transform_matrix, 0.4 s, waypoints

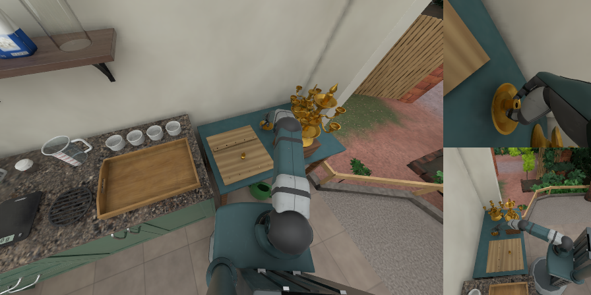R 810 -128 58, 11 -36 -93, 96 30 0, 10, tips 16 29 124, 16 64 125, 7 44 64. Base. Head 3 56. Camera 12 176 895, 56 3 -83, 5 -100 0
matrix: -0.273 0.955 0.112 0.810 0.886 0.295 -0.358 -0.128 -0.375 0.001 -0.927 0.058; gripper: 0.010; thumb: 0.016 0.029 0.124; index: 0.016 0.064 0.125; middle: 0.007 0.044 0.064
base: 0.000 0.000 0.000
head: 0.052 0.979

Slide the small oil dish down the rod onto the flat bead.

matrix: -0.306 0.944 0.127 0.744 0.873 0.331 -0.357 -0.090 -0.379 0.002 -0.925 0.100; gripper: 0.000; thumb: 0.017 0.045 0.119; index: 0.018 0.047 0.120; middle: 0.007 0.045 0.063
